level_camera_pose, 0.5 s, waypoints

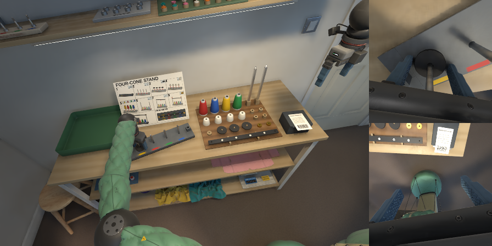R 496 431 552, 0 100 0, 92 0 40, 110. L -344 820 571, 0 100 0, 94 0 -33, 66. Base. Camera 855, -8 75 66, 99 11 0
R624608388500600500592500540110 L414705393500600500594500467066 B500500500

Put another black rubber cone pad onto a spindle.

L414699393
